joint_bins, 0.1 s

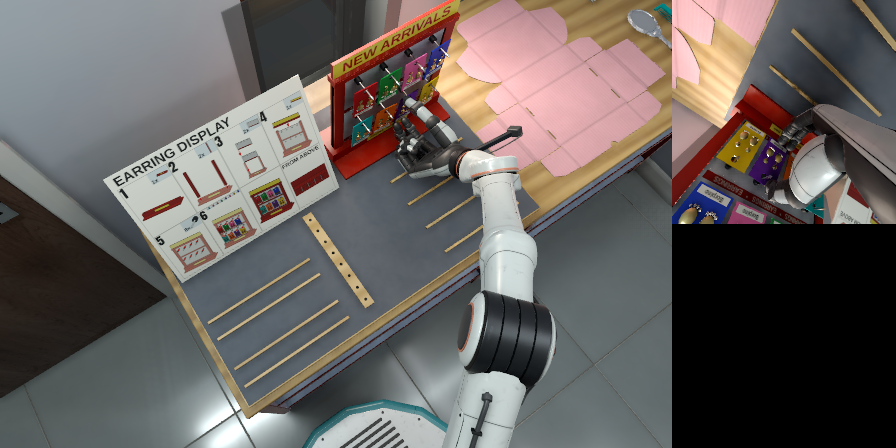R joints 49 57 71 64 49 59, 753 -512 116, 100 5 2, 2 2 -100, 70, tips 21 21 176, 33 112 178, 9 112 178, -14 58 91, -30 56 84. Torso joints 573. Base. Camera 309 -17 1096, 30 -20 -93, -56 -83 0

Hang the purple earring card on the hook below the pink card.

128 128 128 128 128 128 131 128 128 128 128 128 128 128 128 128 128 128 128 128 128 128 128 128 128 128
